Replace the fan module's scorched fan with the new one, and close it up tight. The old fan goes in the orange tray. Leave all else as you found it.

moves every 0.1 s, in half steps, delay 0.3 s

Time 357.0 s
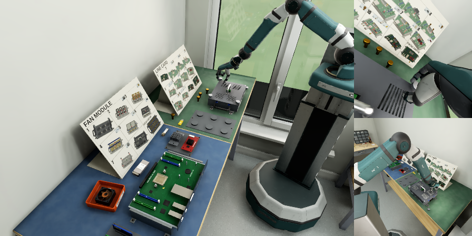C538 R577689596500600501419500559018t517526624i517573626m506543574e642564553

R521502521498506499500i499490499
R469502541i500489499
R441500544i501496500
R463500513500496500500i501501500
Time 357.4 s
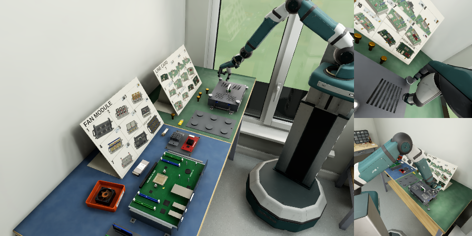C538 R581689602500600500422500563019t515523624i514571625m506543574e644564555

R488498483i500503500
R491498473502496501500
R480498477500494500500t506503500
R469498485t508505500
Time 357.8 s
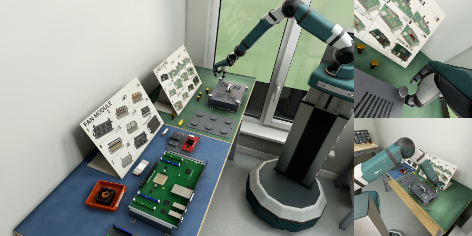C538 R573689605500600500421500562020t510521624i515569625m506543574e642568556

R484498479500496500500t510510500
R528500460t508515499
R559500457t504512498
R542498487499504502500t499501500
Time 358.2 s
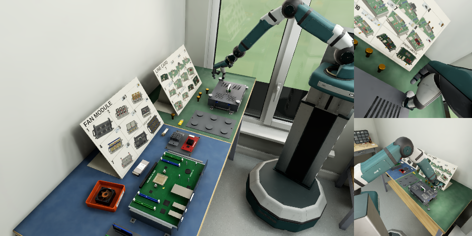C538 R570689600501600500419501558024t516518625i515570625m506543574e640568554

R514500516500506500500t497497500
R513502528i499495500
R524500527500506500500t498497500i499495499
R535500519500508500500i499492499
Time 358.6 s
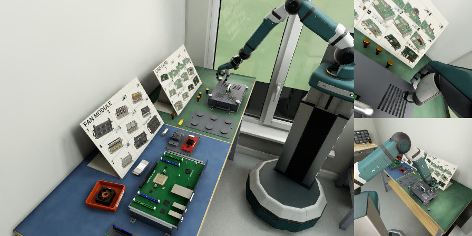C538 R577689596500600500420500559018t517526624i516574626m506543574e642564553

R521502521i500489498
R469502541i501489498
R441500544i500495499
R460500514498498499500i500501500
